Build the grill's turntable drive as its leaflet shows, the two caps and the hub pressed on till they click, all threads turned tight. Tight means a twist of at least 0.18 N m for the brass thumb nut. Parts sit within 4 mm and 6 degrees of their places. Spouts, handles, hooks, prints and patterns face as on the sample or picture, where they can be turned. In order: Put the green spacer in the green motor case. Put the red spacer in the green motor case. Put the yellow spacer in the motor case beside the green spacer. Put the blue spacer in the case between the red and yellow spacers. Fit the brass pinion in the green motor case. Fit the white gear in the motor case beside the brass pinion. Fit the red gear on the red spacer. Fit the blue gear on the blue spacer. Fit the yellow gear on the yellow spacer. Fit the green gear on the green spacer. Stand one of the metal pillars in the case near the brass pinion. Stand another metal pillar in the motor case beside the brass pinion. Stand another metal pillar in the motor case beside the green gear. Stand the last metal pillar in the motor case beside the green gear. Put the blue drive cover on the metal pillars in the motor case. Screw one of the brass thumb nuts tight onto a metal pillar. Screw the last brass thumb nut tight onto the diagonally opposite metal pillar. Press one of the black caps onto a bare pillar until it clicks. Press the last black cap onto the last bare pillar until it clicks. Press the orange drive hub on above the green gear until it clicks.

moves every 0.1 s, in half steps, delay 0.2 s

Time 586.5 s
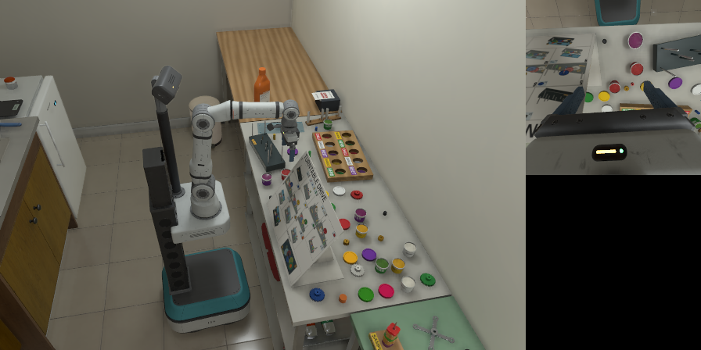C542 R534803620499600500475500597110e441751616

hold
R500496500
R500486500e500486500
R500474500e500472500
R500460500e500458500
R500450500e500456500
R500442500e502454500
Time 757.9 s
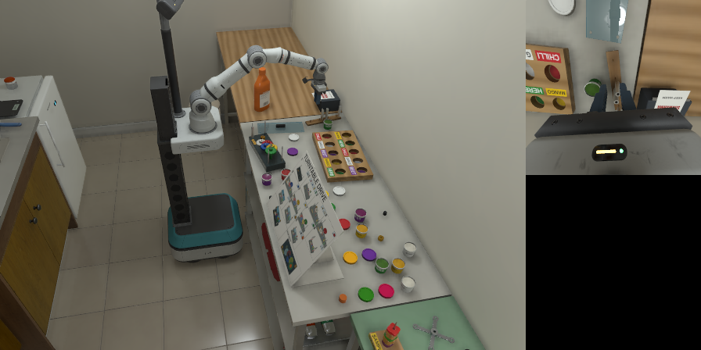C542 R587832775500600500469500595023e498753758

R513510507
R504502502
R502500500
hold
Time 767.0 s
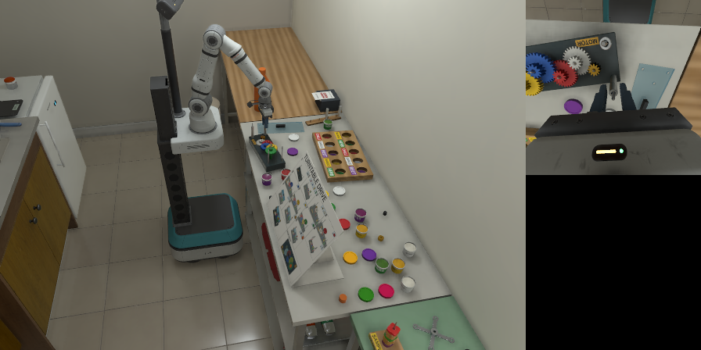C542 R508842728500600500469500595023e444715738

R500458500
R502434502
R517426510
R549442527500500498500
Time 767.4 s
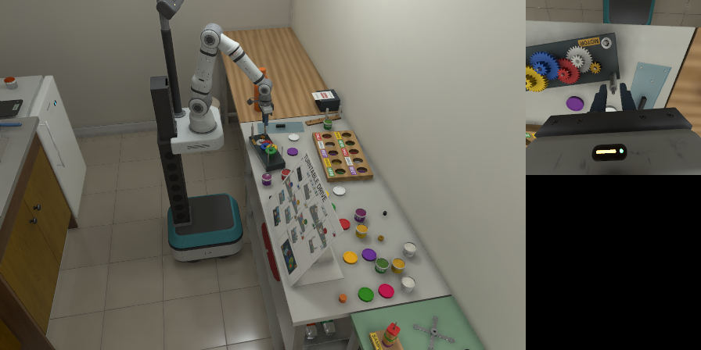C542 R508836728500600500469500595023e441714738

R579466542
R598484554502500498500
R602490558
R604496558502500496500
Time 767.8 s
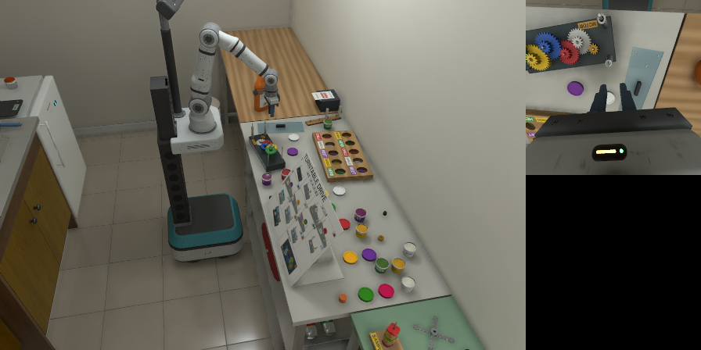C542 R519826734501600500469500595023e440714740

R604498558502500496500
R606502557502500496500
R604504558502500496500
R604506558502500496500
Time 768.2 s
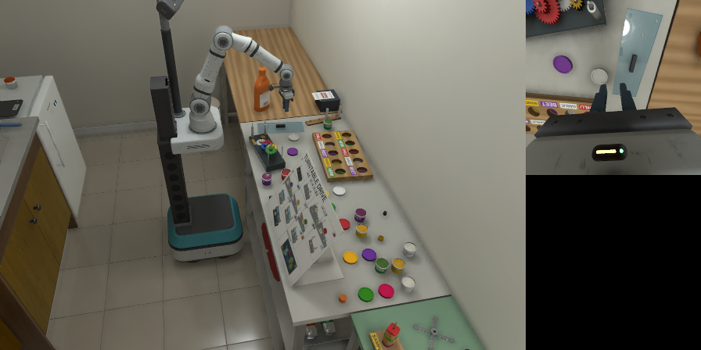C542 R540825745503600501469500595023e455719742

R604506558502500496500
R604508558502500496500
R604510558502500496500
R604512556504500496500
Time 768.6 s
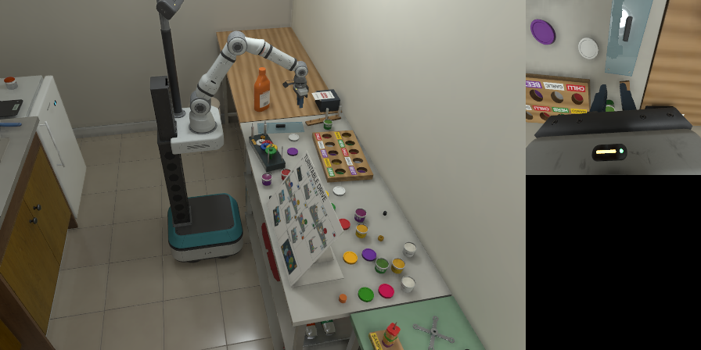C542 R561826757505600501469500595023e471727747

R604512556504500496500
R604516556501500494500
R602518556
R598524556502500496500
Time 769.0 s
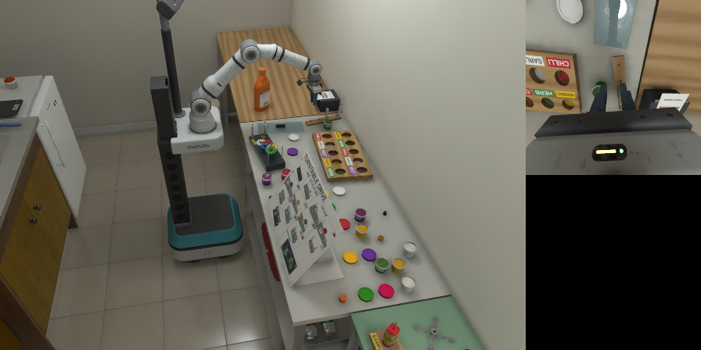C542 R582829768507600503469500595023e487740752

R585526547502500496500
R560526532
R532520517
R513510505
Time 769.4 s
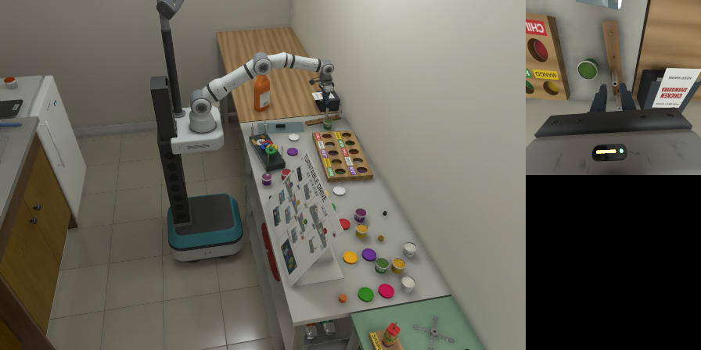C542 R600834778509600503469500595023e503760758

R504504502
R502500500
hold
hold
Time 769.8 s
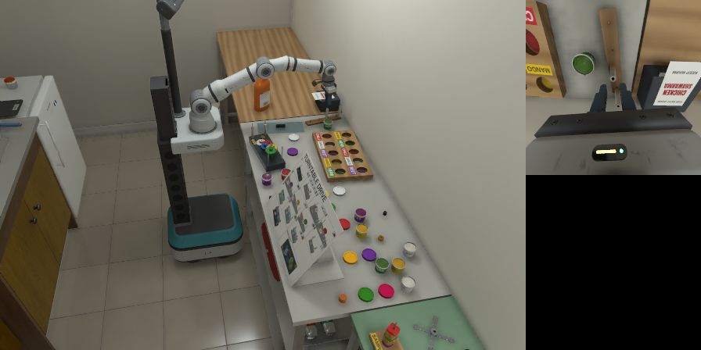C542 R603836780510599503469500595023e506767760

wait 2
R500508500
R500518500
R498534498
R498542498
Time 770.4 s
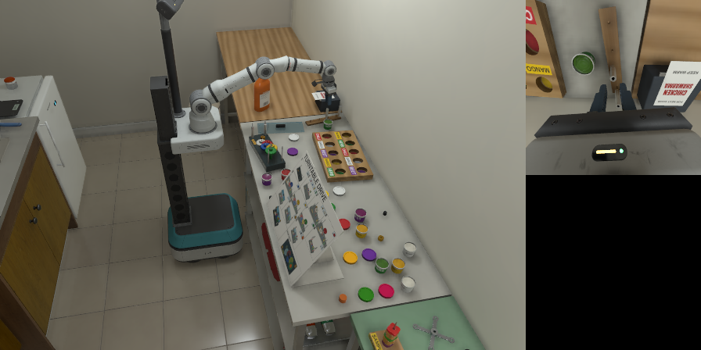C542 R603837780510599503469500595023e506768760

R500546498
R500544500
R500536500
R500524500
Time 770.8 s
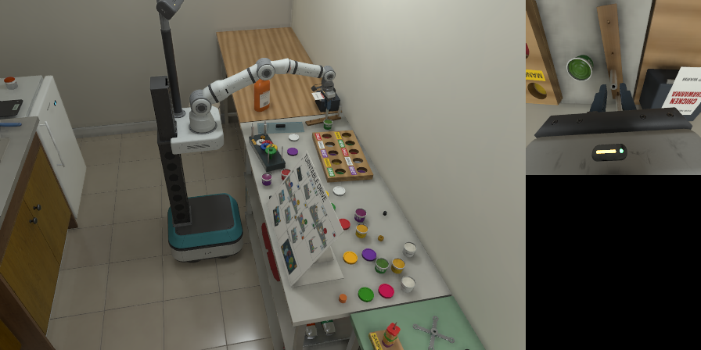C542 R603845780510599503469500595023e507769760

R500512500
hold
hold
R498498500500500500487
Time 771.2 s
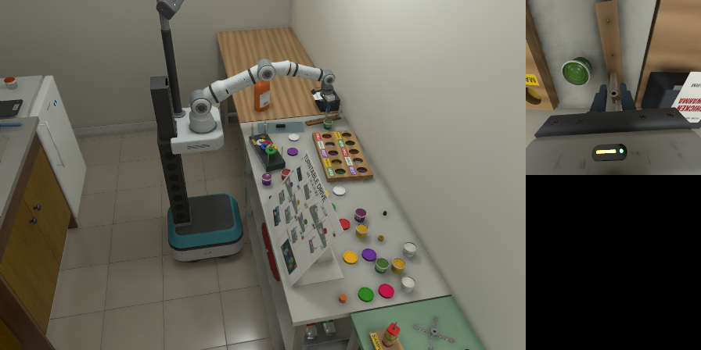C542 R603850780510599503469500595023e508771760

hold
R500500500
hold
hold
R500500498500500500496
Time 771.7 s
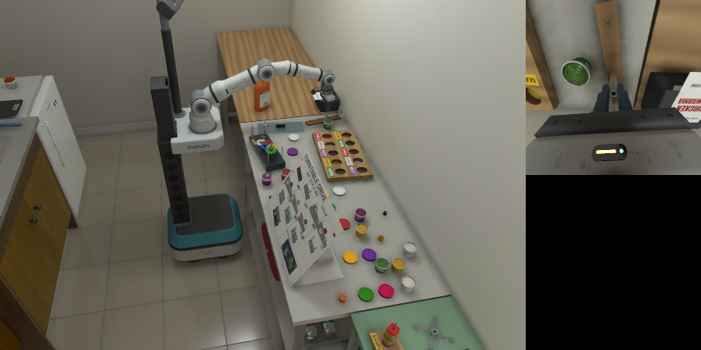C542 R603850780510599503469500595014e508771760

R500500498500500500505
hold
hold
R500486500
R498470500
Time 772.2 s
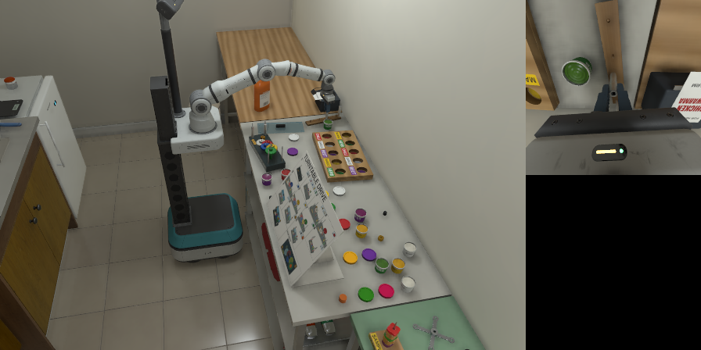C542 R603850779510599503469500595014e508771760

R498450500
R496440496
R488418483
R476400464
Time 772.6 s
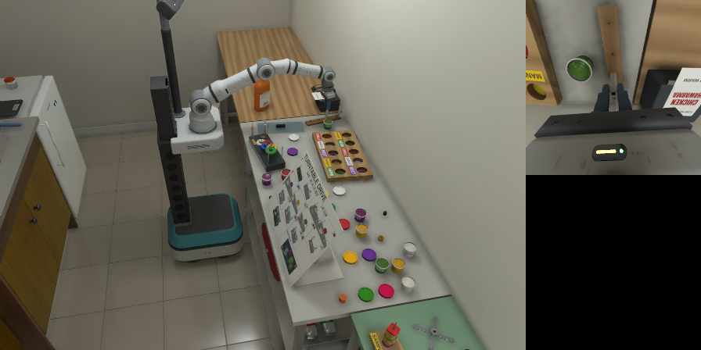C542 R603843780510599503469500595014e507769760

R457394438
R443402415
R433420398
R429434393
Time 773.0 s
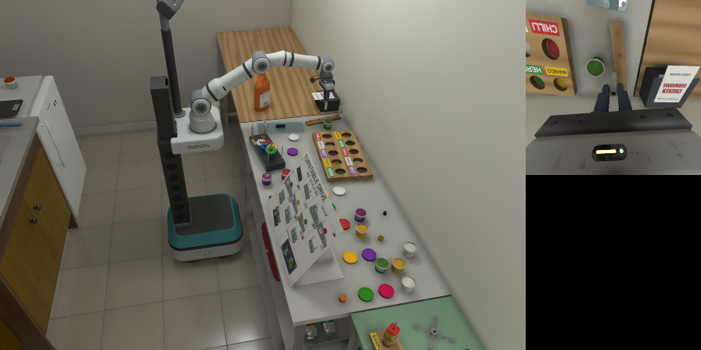C542 R597825771510599503469500595014e501758756

R424448387
R422454385
R421462381
R421468381
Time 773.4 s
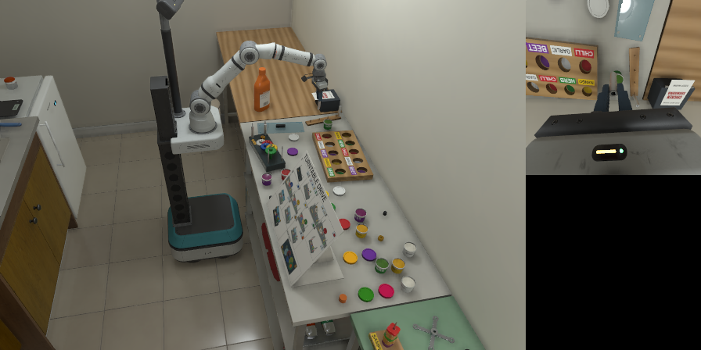C542 R583812749510599503469500595014e487739745

R421476381
R421480379
R419484380
R421486377
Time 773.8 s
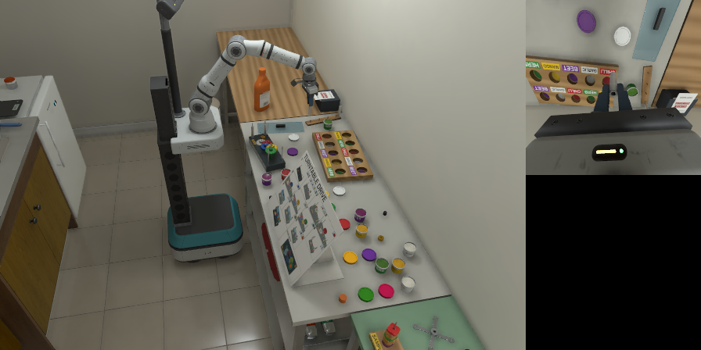C542 R567806726510599504469500595014e472728736

R421492377
R421496377
R419500380498500500500
R419504380
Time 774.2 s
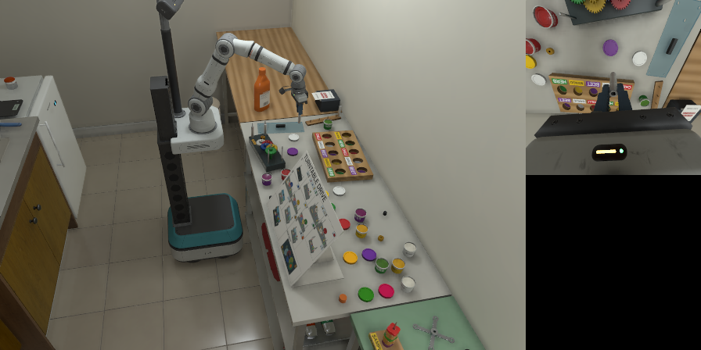C542 R551804701510599504469499595014e461722729

R424512385
R433518396
R452522427
R473522457
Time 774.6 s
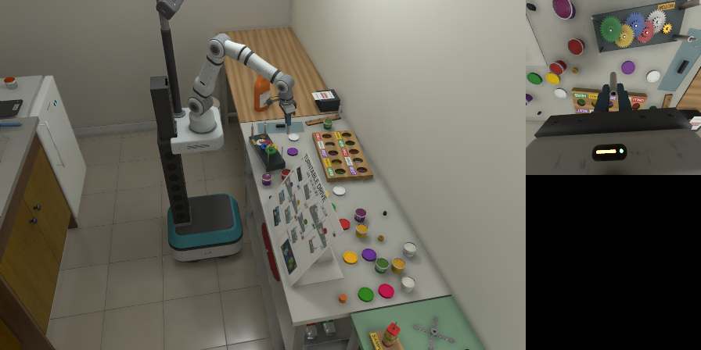C542 R535805678510599504469500595014e453720722

R490516481
hold
hold
R498500500
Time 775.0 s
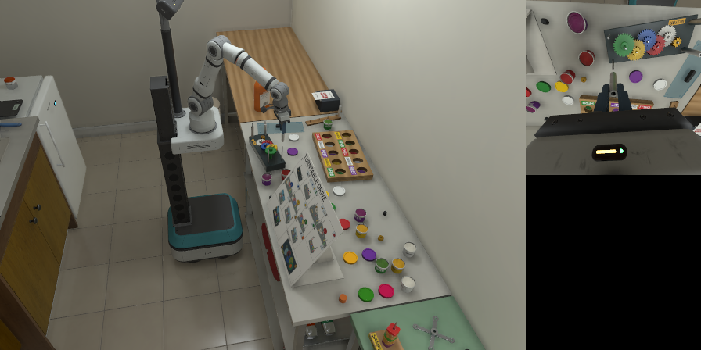C542 R530809670510599503469500595014e451720718

hold
R500500500
hold
hold
R500512500
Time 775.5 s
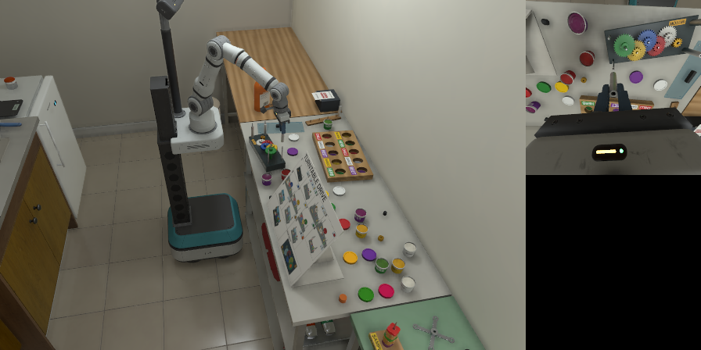C542 R530809670510599503469500595014e451720718

R500526500
R500536500
R500534500
R500526500
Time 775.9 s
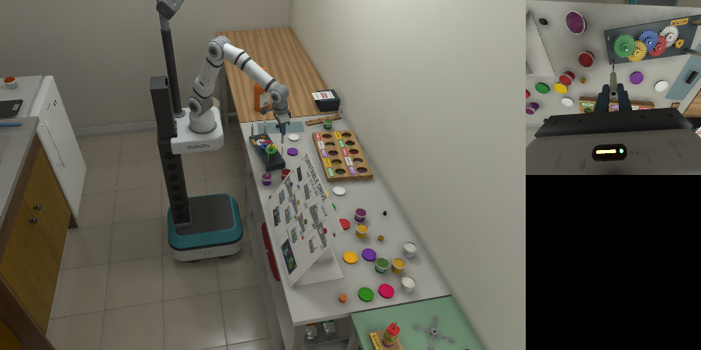C542 R530812670510599503469500595014e452721718

R500522500
R500526500
R500538500
R500552500
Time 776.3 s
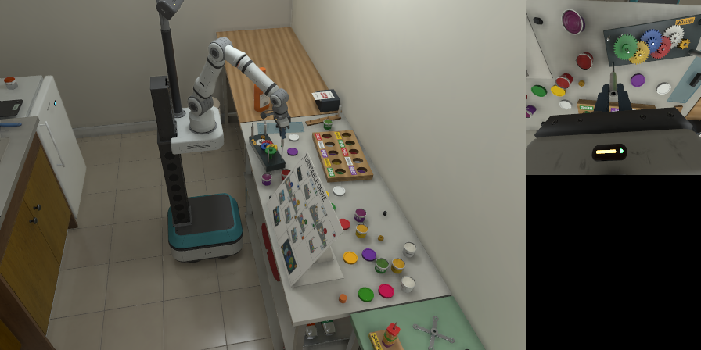C542 R530818670510599503469500595014e454721717

R500564500
R500568500
R500568500
R500560500
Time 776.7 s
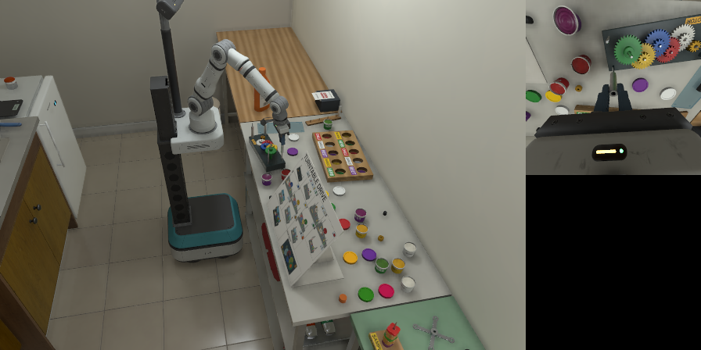C542 R530829670510599503469500595014e457723715

R500550500
R500534500
R500520500
R500508500
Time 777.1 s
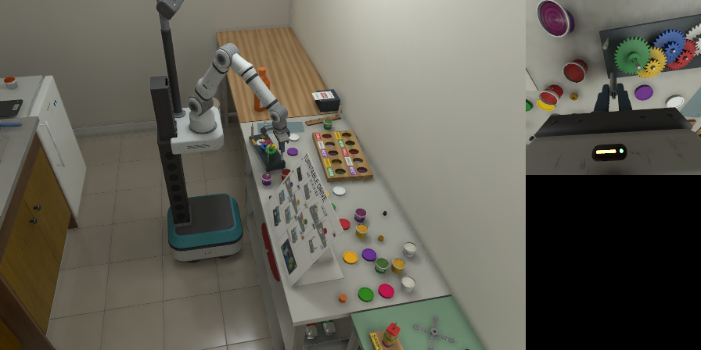C542 R530840670510599503469500595014e461727711

hold
hold
R500502500500500500510
R500502500500500500509
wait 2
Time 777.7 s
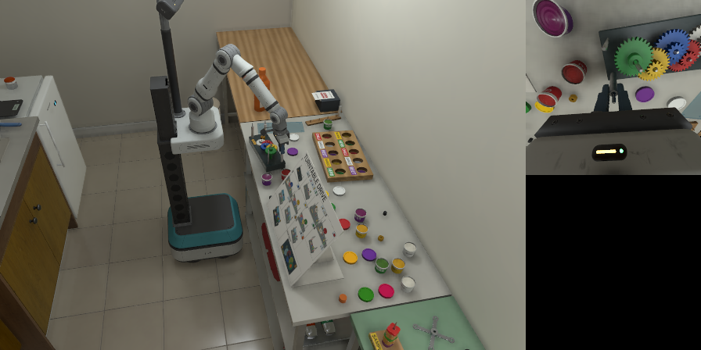C542 R530842670510599503469500595014e463727711

hold
hold
R500490500
R500474500
R500448500
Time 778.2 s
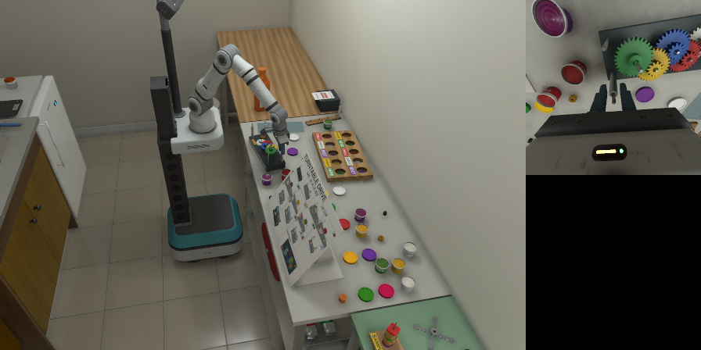C542 R530842670510599503469500595023e463728711

R500424502
R516424520500500498500
R540446552502500496500
R563472580503500494500
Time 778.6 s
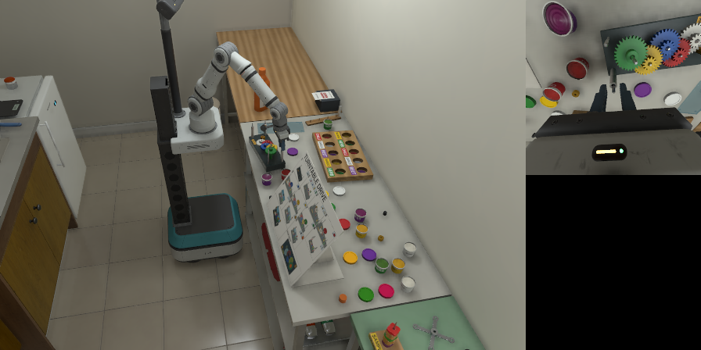C542 R530833670510599503469500595023e459725713

R574486593503500492500
R576492597503500492500
R575496599503500492500
R577498599503500492500
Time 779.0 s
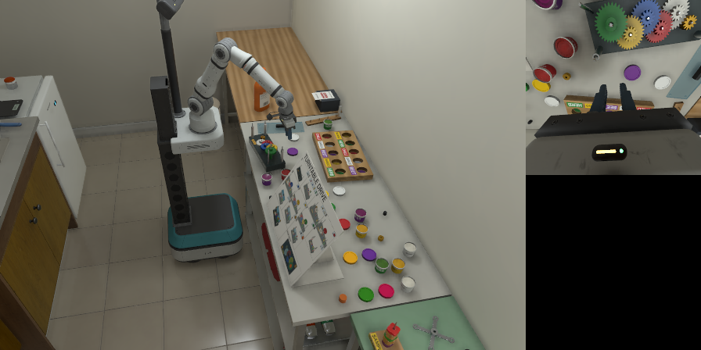C542 R541825683514599504469500595023e459723720

R577500599503500492500
R577500599503500492500
R577502599505500491500
R577502599505500489500
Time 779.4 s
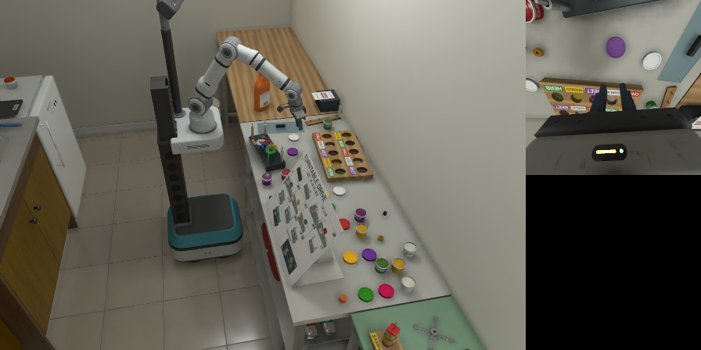C542 R556825703519598506469501595023e465725726

R576504597503498490500
R576504597503498492500
R576504597503500492500
R577506599503500492500
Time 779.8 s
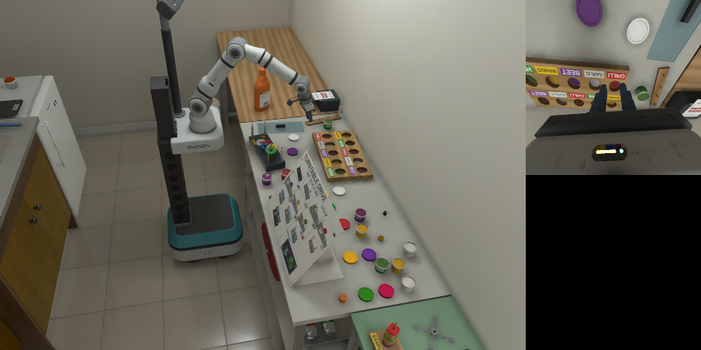C542 R571825722525596508469500595023e473729732

R575506599503500490500
R575508599505500491500
R576508597505500491500
R576510597503500492500
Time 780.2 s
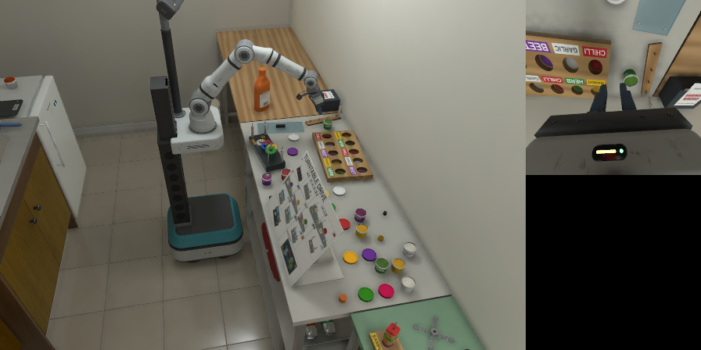C542 R587827742530595509469500595023e483735740

R576510597503500490500
R574512597503500490500
R574514595503500490500
R574518595503500492500
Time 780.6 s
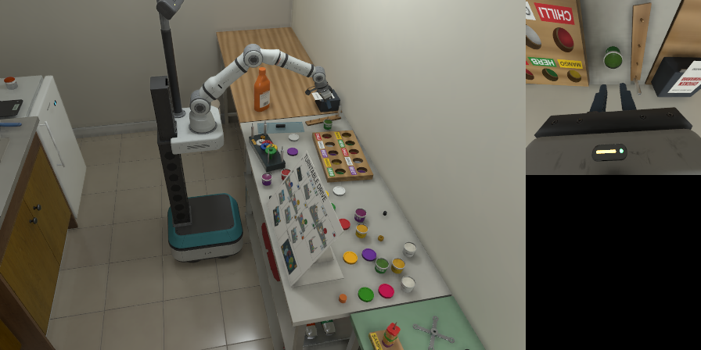C542 R602829762535593511469500595023e493745748

R574520593503500492500
R560524576503500492500
R539524550
R521516526502500496500
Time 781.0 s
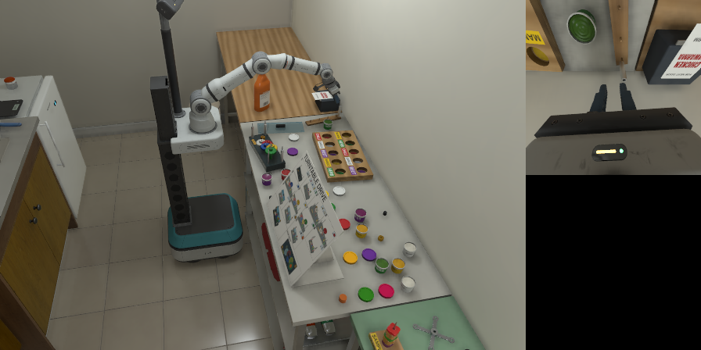C542 R617832781540591513469500595023e503761757

R509506511
hold
R500500500
hold
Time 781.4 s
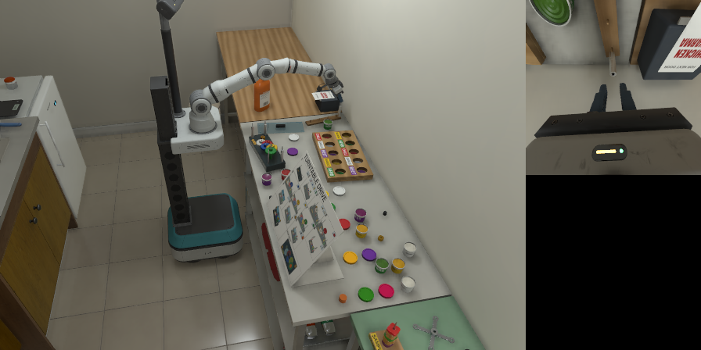C542 R623836788543589514469500595023e507770761

hold
hold
hold
hold
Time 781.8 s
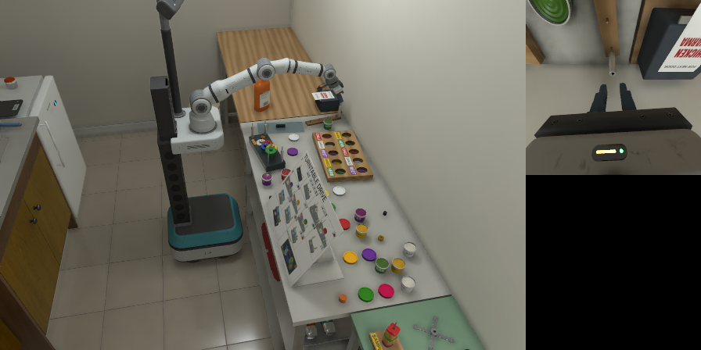C542 R623836788543589514469500595023e507770761

hold
R498508500
R498518500
R498532500
R500542500
R500548500
R500544500
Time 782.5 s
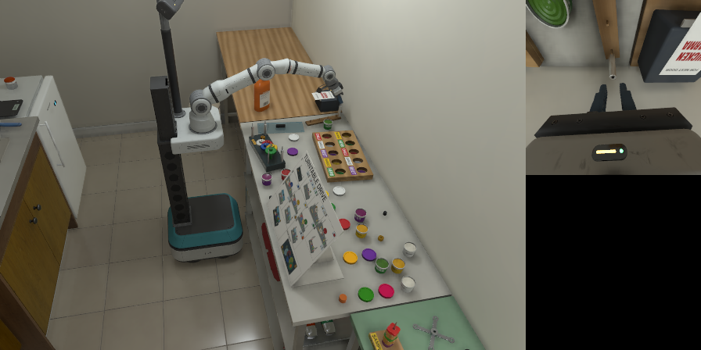C542 R623839788543589514469500595023e507770761

R500532500
R498524500
R498514500
hold
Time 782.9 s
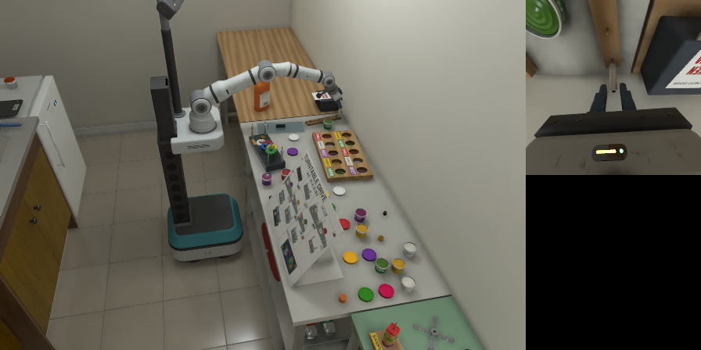C542 R623848788543589514469500595023e509773761

hold
R500498500500500500487
hold
hold
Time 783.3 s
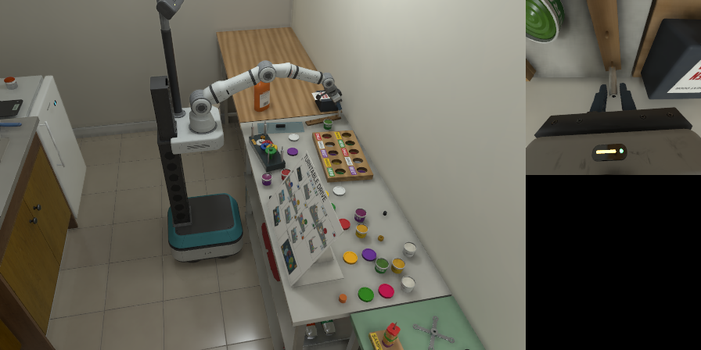C542 R622850788543589514469500595023e509774761

hold
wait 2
R500486498
R498468498
R498450498
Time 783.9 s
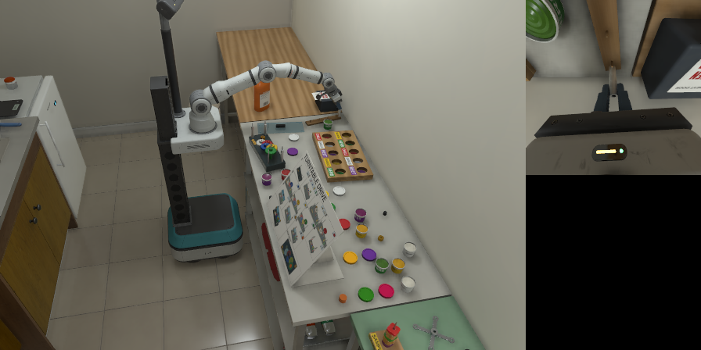C542 R623850788543589514469500595014e509774761

R494438497
R482420480
R463406458
R438404430
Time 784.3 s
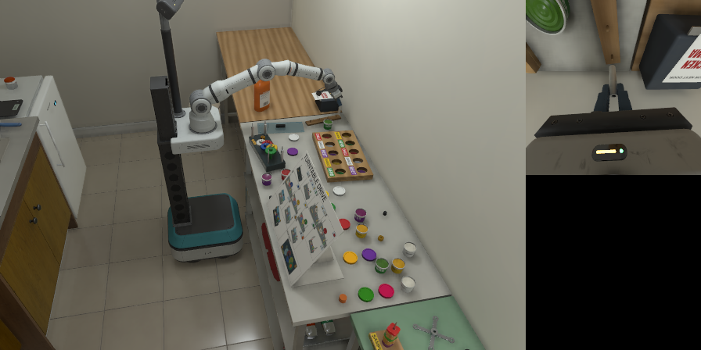C542 R622842788543589514469500595014e507770761

R420416412
R412434403
R409448397
R406458393
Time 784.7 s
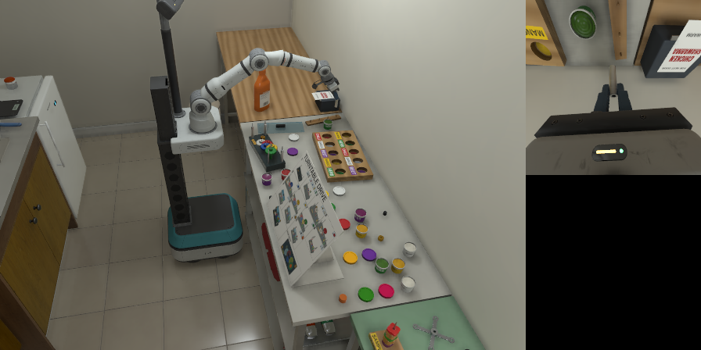C542 R612824776544589514469500595014e496750754

R404464391
R404468391
R404474391
R404478389
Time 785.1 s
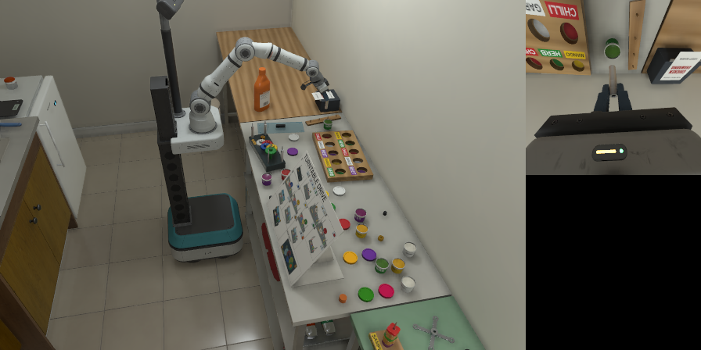C542 R593815755543589514469500595014e479732744

R402482389
R402484388
R404486387
R404490387
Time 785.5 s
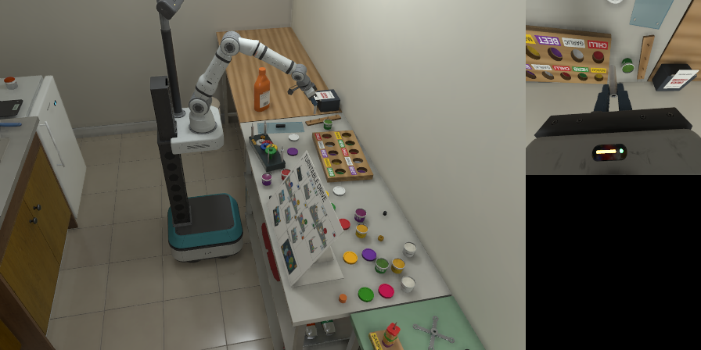C542 R574810733543589514469500595014e463722736

R404492389
R402494388
R402496388498500500500
R404500387
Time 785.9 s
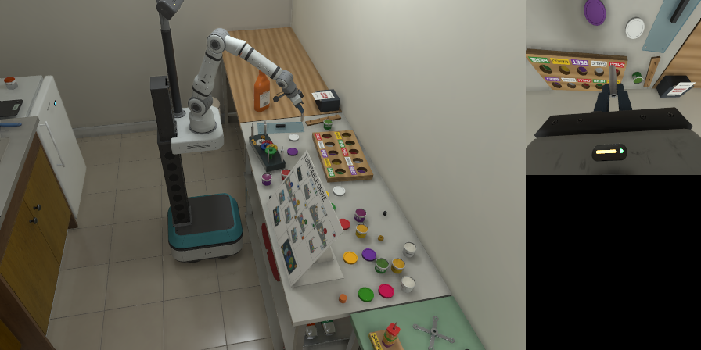C542 R554807711543589515469499595014e448717731

R404502387
R404506385
R404508387
R406514393498500502500
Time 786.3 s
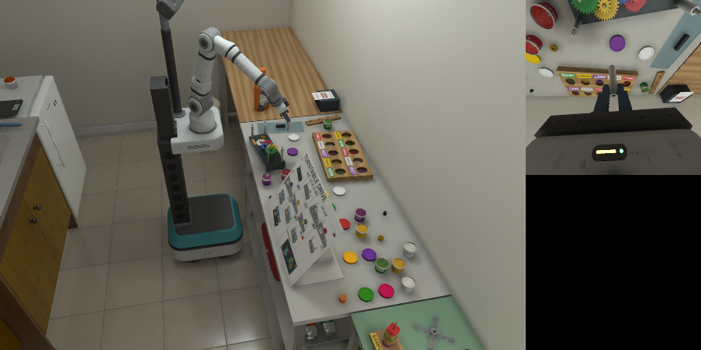C542 R535807690544589514469500595014e439715728

R415518402
R440522428
R465522455
R486516479
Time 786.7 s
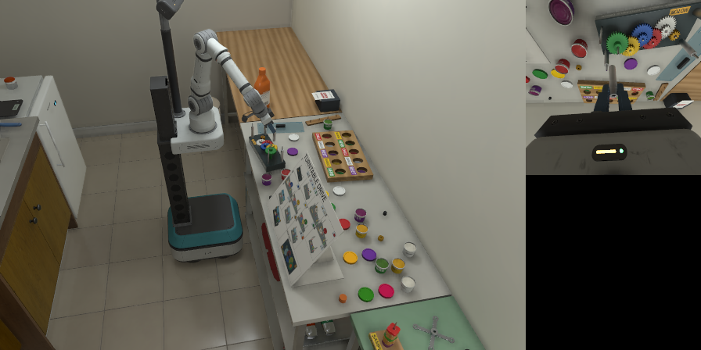C542 R516809669544589514469500595014e435715723

R495508490
hold
hold
hold
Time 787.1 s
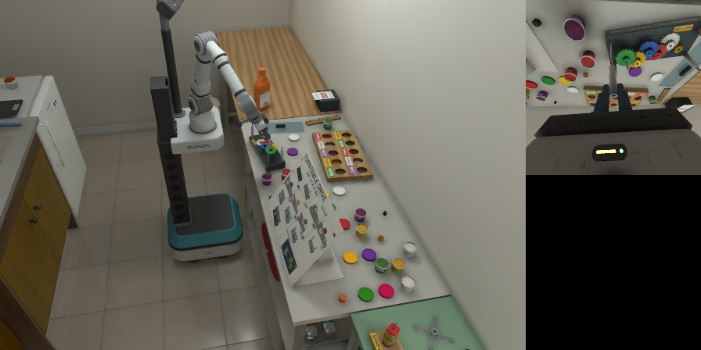C542 R511812663543589514469500595014e435716720

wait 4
R500508502
R500518502
R500524502
R500524500
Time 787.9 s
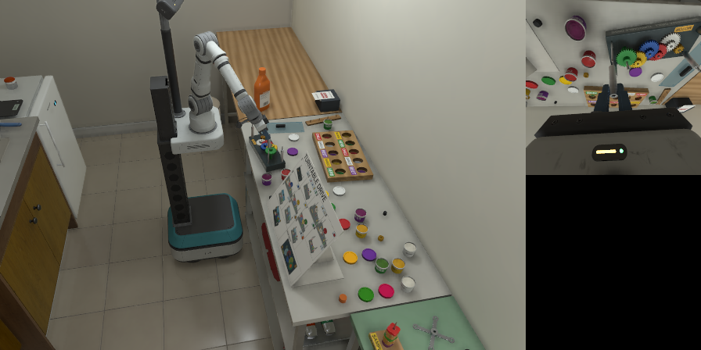C542 R511813663543589514469500595014e436716719

R500520500
R500516500
R500512500
R500510500
